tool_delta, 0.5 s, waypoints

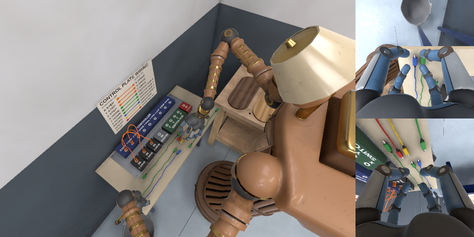R 55 1069 551, -38 89 -26, -12 -32 -94, 43, tips 0 -32 179, 31 0 179, 0 31 179, -31 0 179. L -251 1164 126, 0 100 1, -99 0 -17, 44, tips 0 31 179, 32 0 179, 0 -32 179, -31 0 179. Base. Camera 1221, -1 84 54, 100 1 0

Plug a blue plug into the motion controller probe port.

R542471553492501491501t500500500i501500500m500500500r500500500 L500501500500500500501t500500500i500500500m500500500r500500500 B500500500
